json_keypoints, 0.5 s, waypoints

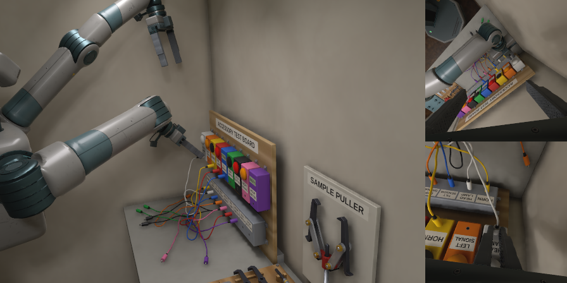R 810 107 1079, 66 -24 -71, 35 94 0, 13. L 699 90 1485, 13 -19 -97, 82 57 0, 128. Base. Camera -49 -1100 1572, 59 76 -28, 78 -62 -6
{"right": {"points": [731.1, 136.6, 1165.0, 804.1, 92.1, 1079.2, 815.4, 122.6, 1079.1]}, "left": {"points": [683.3, 112.7, 1601.4, 759.6, 132.3, 1484.4, 638.3, 47.5, 1484.8]}, "base": [0.0, 0.0, 0.000]}

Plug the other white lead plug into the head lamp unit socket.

{"right": {"points": [730.0, 137.1, 1164.9, 801.3, 88.1, 1079.0, 816.0, 128.0, 1079.0]}, "left": {"points": [682.0, 112.5, 1602.4, 758.4, 132.3, 1485.6, 637.1, 47.5, 1485.6]}, "base": [-0.2, 0.0, 0.000]}
